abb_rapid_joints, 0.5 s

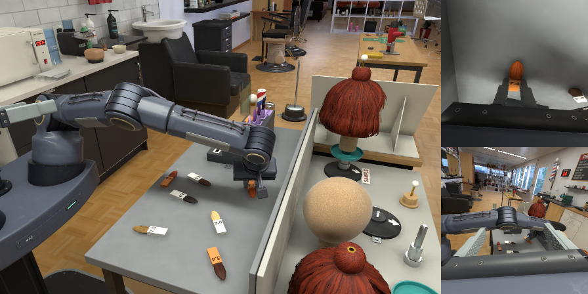R joints 40 -13 26 126 76 79 47, 342 -89 358, 29 95 -7, 93 -27 24, 110. L joints -18 81 -61 38 10 83 107, 630 294 17, -20 49 -85, -93 -38 0, 21. Torso joints 468. Base. Camera 836 -460 559, -32 82 -48, 93 36 -2
T_ROB_R: MoveAbsJ [39.7,-12.7,26.3,126.4,75.8,78.7,47.2], vmax, fine, tool0;
T_ROB_R: g_MoveTo 110.0;
T_ROB_L: MoveAbsJ [-17.8,80.5,-60.9,38.5,9.5,83.3,106.7], vmax, fine, tool0;
T_ROB_L: g_MoveTo 20.8;
Set_torso [467.8];
Set_base [0.0,0.0,0.0];

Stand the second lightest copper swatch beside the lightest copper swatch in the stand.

T_ROB_R: MoveAbsJ [39.7,-12.8,26.3,126.4,75.8,78.7,47.2], vmax, fine, tool0;
T_ROB_L: MoveAbsJ [-22.4,73.7,-60.9,50.7,11.3,76.1,107.6], vmax, fine, tool0;
T_ROB_L: g_MoveTo 0.4;
Set_base [0.0,0.2,0.0];
